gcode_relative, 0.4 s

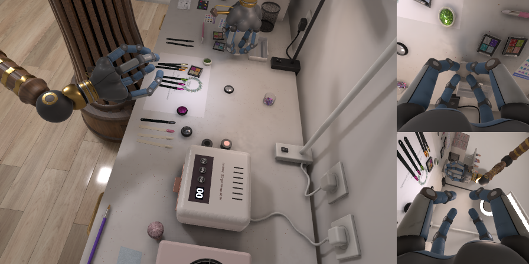R 615 -94 920, 0 100 0, 48 0 88, 50, tips 0 -35 179, 35 0 179, 0 35 179, -35 0 179. L 604 292 804, 0 0 -100, -98 -19 0, 26, tips 0 24 177, 24 0 177, 0 -22 177, -25 1 177. Camera 1131 -360 1442, -40 38 -84, 61 79 7

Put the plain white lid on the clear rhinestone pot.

T1 G91 G1 X0.0 Y0.0 Z0.0 A0.0 B0.0 C0.0 S49.5
T2 G91 G1 X23.4 Y-10.5 Z13.1 A-0.3 B-1.2 C16.3 S11.7
